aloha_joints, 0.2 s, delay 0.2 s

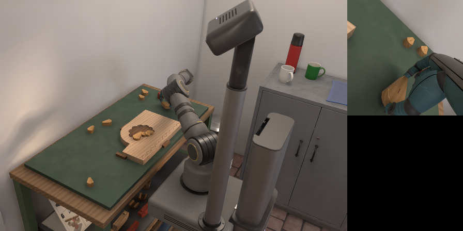R joints 28 64 -52 64 86 59 -79, 467 -438 48, 0 0 -100, 97 -23 0, 34, tips 13 7 104, 12 71 105, 6 37 56. Torso joints 569. Base. Camera -278 924 948, 38 -76 -53, -87 -49 7
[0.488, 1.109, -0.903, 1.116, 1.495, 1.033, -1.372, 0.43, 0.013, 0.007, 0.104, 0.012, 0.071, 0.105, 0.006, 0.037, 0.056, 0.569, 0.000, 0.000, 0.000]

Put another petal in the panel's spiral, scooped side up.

[0.371, 1.002, -0.990, 1.234, 1.452, 1.021, -1.265, 0.24, 0.013, 0.014, 0.104, 0.013, 0.064, 0.105, 0.006, 0.038, 0.053, 0.570, 0.000, 0.000, 0.000]
